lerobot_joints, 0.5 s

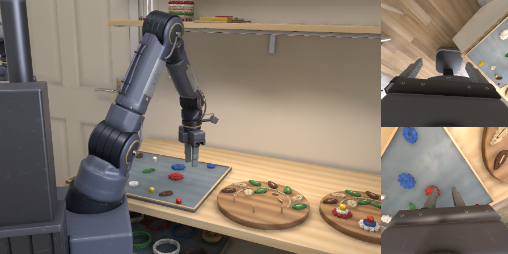R joints 31 11 -17 114 -16 41 37, 283 -474 86, 0 -1 -100, -96 -28 0, 36. L joints -31 20 -7 88 -16 81 28, 431 112 291, 0 0 -100, 0 -100 0, 110. Torso joints 492. Base. Camera -940 -178 582, 93 -22 -28, -23 -97 2
{"right_j1.pos": 31.1, "right_j2.pos": 11.3, "right_j3.pos": -17.0, "right_j4.pos": 113.7, "right_j5.pos": -15.9, "right_j6.pos": 41.5, "right_j7.pos": 36.8, "right_grip.pos": 33, "left_j1.pos": -30.6, "left_j2.pos": 19.6, "left_j3.pos": -6.7, "left_j4.pos": 88.1, "left_j5.pos": -16.2, "left_j6.pos": 81.3, "left_j7.pos": 27.9, "left_grip.pos": 100, "t1.pos": 491.9, "forward.pos": 0.0, "left.pos": 0.0, "turn_left.pos": 0.0}

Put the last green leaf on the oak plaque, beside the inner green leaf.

{"right_j1.pos": 15.1, "right_j2.pos": 17.4, "right_j3.pos": -9.5, "right_j4.pos": 113.7, "right_j5.pos": -23.0, "right_j6.pos": 43.2, "right_j7.pos": 64.4, "right_grip.pos": 33, "left_j1.pos": -30.6, "left_j2.pos": 19.5, "left_j3.pos": -6.7, "left_j4.pos": 88.0, "left_j5.pos": -16.2, "left_j6.pos": 81.4, "left_j7.pos": 27.9, "left_grip.pos": 100, "t1.pos": 491.2, "forward.pos": 0.0, "left.pos": 0.0, "turn_left.pos": 0.0}
